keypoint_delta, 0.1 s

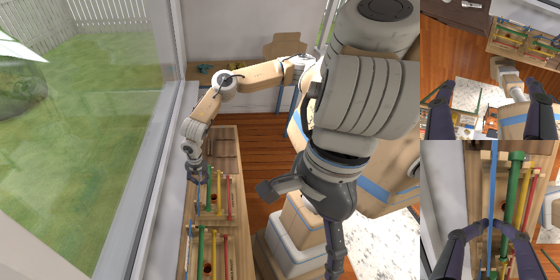R -80 768 580, 4 100 1, 100 -4 -2, 1, tips 0 -9 146, 0 9 146. L 130 338 166, 0 100 0, -30 0 95, 126, tips 0 75 146, 0 -74 147. Base. Camera 1800, -3 67 75, 100 4 0

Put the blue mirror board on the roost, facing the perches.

R500501500495500500506499500t500496500i500504500 L500500500 B500500500
